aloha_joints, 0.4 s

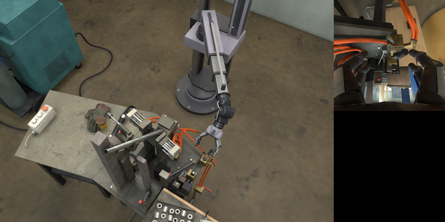R joints -36 119 119 -32 -57 -42, 805 406 737, 70 -4 -72, 6 100 0, 92, tips 18 -56 146, 18 52 147, -18 56 147, -18 -55 147. Torso joints 583. Camera 1495 605 2271, -44 -29 -85, -54 84 -1
[-0.620, 0.119, 0.119, -0.551, -0.997, -0.728, 0.73, 0.018, -0.056, 0.146, 0.018, 0.052, 0.147, -0.018, 0.056, 0.147, -0.018, -0.055, 0.147, 0.583]

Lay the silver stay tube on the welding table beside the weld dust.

[-0.620, 0.119, 0.119, -0.546, -0.999, -0.731, 0.75, 0.018, -0.055, 0.146, 0.018, 0.055, 0.147, -0.018, 0.055, 0.147, -0.018, -0.055, 0.147, 0.587]
